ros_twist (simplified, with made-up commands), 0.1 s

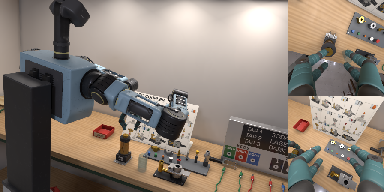R 523 -275 1134, 49 42 -76, 65 -76 0, 72, tips 19 -44 131, 19 44 131, -19 44 131, -19 -44 131. L 421 -109 1063, 7 -8 -99, 56 -82 11, 41, tips 19 29 131, 19 -28 131, -19 -28 131, -19 28 131. Base. Camera -719 -968 1730, 78 54 -33, 60 -79 11

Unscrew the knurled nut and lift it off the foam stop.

right_twist: {linear: {x: 0.000, y: 0.000, z: 0.000}, angular: {x: 0.00, y: 0.00, z: 0.00}}
right_gripper: {position: 0.072}
right_thumb: {thumb_x: 0.000, thumb_y: 0.000, thumb_z: 0.000}
right_index: {index_x: 0.000, index_y: 0.000, index_z: 0.000}
right_middle: {middle_x: 0.000, middle_y: 0.000, middle_z: 0.000}
right_ring: {ring_x: 0.000, ring_y: 0.000, ring_z: 0.000}
left_twist: {linear: {x: -0.010, y: 0.004, z: -0.005}, angular: {x: 0.05, y: 0.05, z: 0.03}}
left_gripper: {position: 0.041}
left_thumb: {thumb_x: 0.000, thumb_y: 0.000, thumb_z: 0.000}
left_index: {index_x: 0.000, index_y: 0.000, index_z: 0.000}
left_middle: {middle_x: 0.000, middle_y: 0.000, middle_z: 0.000}
left_ring: {ring_x: 0.000, ring_y: 0.000, ring_z: 0.000}
cmd_vel: {linear: {x: 0.000, y: 0.000}, angular: {z: 0.00}}
